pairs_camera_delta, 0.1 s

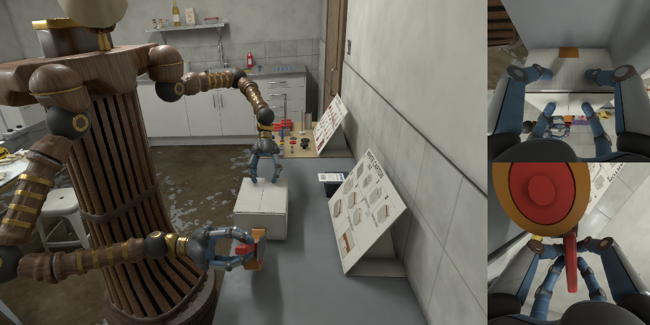R 12 253 901, 99 0 -17, -11 -78 -62, 26, tips 0 -19 177, 28 1 177, 5 26 176, -15 -3 175. L 94 75 1356, -1 99 -10, 81 7 58, 91, tips 0 55 179, 55 0 179, 0 -55 179, -55 0 179. Base. Camera 1544, -7 -90 -43

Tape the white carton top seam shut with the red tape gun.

R: position x=+1 y=+2 z=+1 rotation rx=+1.3 ry=+0.0 rz=-0.2 grip=-16 thumb thumb_x=+3 thumb_y=+27 thumb_z=-19 index index_x=-36 index_y=-19 index_z=-26 middle middle_x=-21 middle_y=-33 middle_z=-22 ring ring_x=+33 ring_y=+16 ring_z=-26 | L: position x=-1 y=+6 z=+3 rotation rx=+1.6 ry=+0.2 rz=+0.1 grip=-1 thumb thumb_x=+0 thumb_y=+0 thumb_z=+0 index index_x=+0 index_y=+0 index_z=+0 middle middle_x=+7 middle_y=+1 middle_z=+1 ring ring_x=+2 ring_y=+2 ring_z=+1 | base forward=+0 left=+0 turn_left=+0.0
